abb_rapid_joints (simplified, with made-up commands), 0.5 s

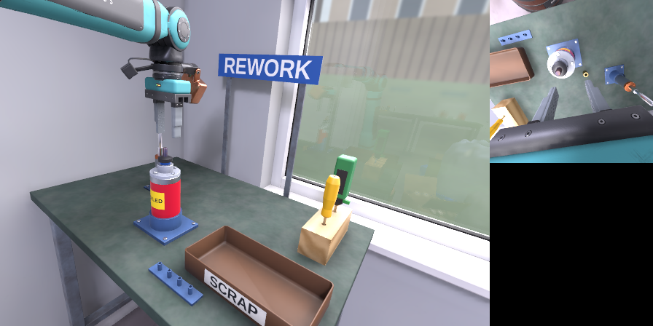R joints -41 6 86 0 88 17, 557 434 1032, 0 0 -100, -42 91 0, 50. Camera 415 -178 1168, 49 81 -32, 87 -49 9
MoveAbsJ [-41.2,5.8,85.6,-0.1,88.2,16.6], v10, fine, tool0;
g_MoveTo 49.8;

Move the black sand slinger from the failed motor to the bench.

MoveAbsJ [-40.2,2.9,94.2,-0.2,82.7,15.5], v150, fine, tool0;
